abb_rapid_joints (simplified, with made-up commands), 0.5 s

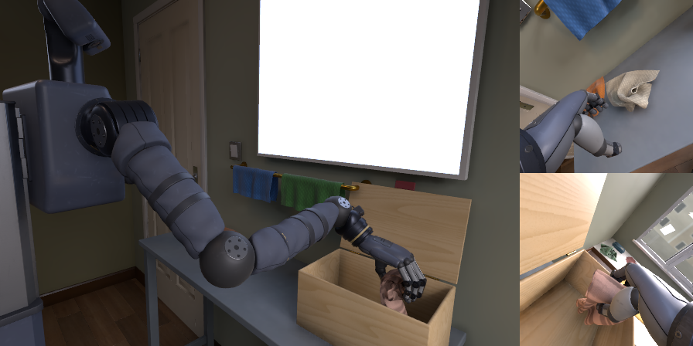R joints 6 47 7 85 -5 -85 75, 447 -676 150, 2 -26 -96, 9 -96 26, 25, tips 15 28 125, 21 67 125, 4 68 126, -12 62 122, -28 65 109. L joints 42 48 -71 124 20 -75 67, 454 139 130, 0 -1 -100, -99 14 0, 73, tips 15 -3 125, 21 -91 126, 4 -91 125, -12 -92 122, -28 -93 108. Torso joints 799. Camera -224 -815 506, 77 62 -15, 63 -77 1
T_ROB_R: MoveAbsJ [6.3,47.4,6.6,85.5,-4.6,-84.7,75.3], v10, fine, tool0;
T_ROB_R: g_MoveTo 24.8;
T_ROB_R: Set_thumb [14.8,27.9,124.5];
T_ROB_R: Set_index [21.2,67.0,125.2];
T_ROB_R: Set_middle [4.4,68.4,125.6];
T_ROB_R: Set_ring [-12.2,62.1,121.7];
T_ROB_R: Set_little [-28.0,64.5,109.4];
T_ROB_L: MoveAbsJ [41.9,47.7,-71.2,124.0,20.5,-74.8,66.6], v10, fine, tool0;
T_ROB_L: g_MoveTo 72.7;
T_ROB_L: Set_thumb [14.9,-3.0,124.7];
T_ROB_L: Set_index [20.9,-90.7,125.6];
T_ROB_L: Set_middle [4.1,-90.6,125.3];
T_ROB_L: Set_ring [-12.1,-92.0,121.7];
T_ROB_L: Set_little [-27.7,-92.8,107.9];
Set_torso [798.9];

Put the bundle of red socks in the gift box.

T_ROB_R: MoveAbsJ [12.2,43.8,2.0,79.2,-14.3,-90.0,82.9], v60, fine, tool0;
T_ROB_R: g_MoveTo 23.4;
T_ROB_R: Set_thumb [14.9,28.5,124.8];
T_ROB_R: Set_index [21.2,67.0,124.9];
T_ROB_R: Set_middle [4.3,68.8,125.5];
T_ROB_R: Set_ring [-12.3,62.7,121.7];
T_ROB_R: Set_little [-27.9,64.5,109.4];
T_ROB_L: g_MoveTo 73.1;
T_ROB_L: Set_thumb [15.1,-2.6,124.7];
T_ROB_L: Set_index [20.9,-90.3,125.6];
T_ROB_L: Set_ring [-12.2,-92.4,121.7];
T_ROB_L: Set_little [-27.2,-92.4,107.6];
